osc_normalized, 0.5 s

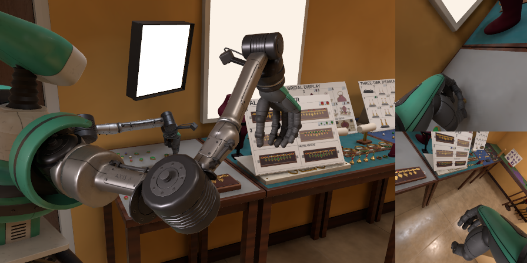R 419 -442 338, -19 0 -98, 98 0 -19, 36, tips 15 21 124, 21 72 125, 4 72 125, -12 73 122, -27 75 109. L 736 235 19, 5 4 -100, -74 -67 -7, 0, tips 17 -40 106, 20 -51 107, 6 -44 68, -10 -41 61, -22 -40 55. Base. Camera -219 -862 600, 67 67 -31, 71 -70 2

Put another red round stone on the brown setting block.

[0.000, 0.000, 0.000, 0.000, 0.000, 0.000, 0.24, 0.000, 0.000, 0.000, 0.000, 0.000, 0.000, 0.000, 0.000, 0.000, 0.000, 0.000, 0.000, 0.000, 0.000, 0.000, 0.047, 0.052, -0.029, 0.000, 0.000, 0.000, 1.00, 0.000, 0.000, 0.000, 0.000, 0.000, 0.000, 0.000, 0.000, 0.000, 0.000, 0.000, 0.000, 0.000, 0.000, 0.000, 0.000, 0.000, 0.000]
